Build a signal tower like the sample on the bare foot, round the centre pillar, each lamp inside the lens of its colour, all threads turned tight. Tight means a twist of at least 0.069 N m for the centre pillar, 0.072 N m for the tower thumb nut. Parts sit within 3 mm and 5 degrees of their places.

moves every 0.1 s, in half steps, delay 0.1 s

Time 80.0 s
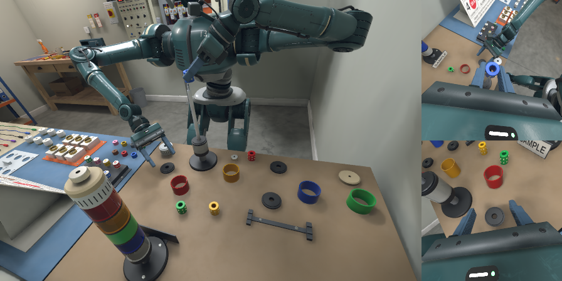C537 R443609376550567445426500433074e370531449 L476541385426567506508500600027e588527391

L496532501
L500536500
L500540500
L500556500e512512507
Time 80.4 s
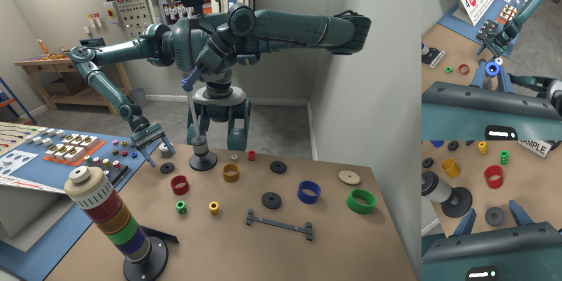C537 R443609376550567445426500433074e370531449 L475547385426567506508500600027e589529392

L502572500
L502582500
L500588500
L500592500
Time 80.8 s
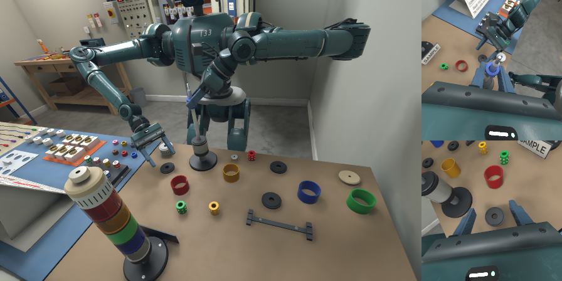C537 R443609376550567445426500433074e370531449 L475565385426567506508500600027e591534393

L502592501
L502588500
L500584500500500498500
L500568500
